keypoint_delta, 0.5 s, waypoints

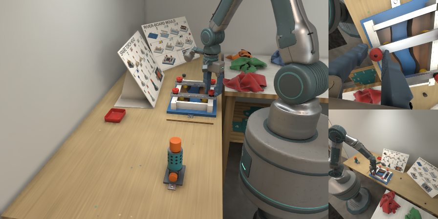R 200 517 1128, 1 100 0, -72 0 69, 39. Base. Camera 598, 0 48 88, 100 0 0

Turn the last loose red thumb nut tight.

R497500481513499564490500435 B500500500
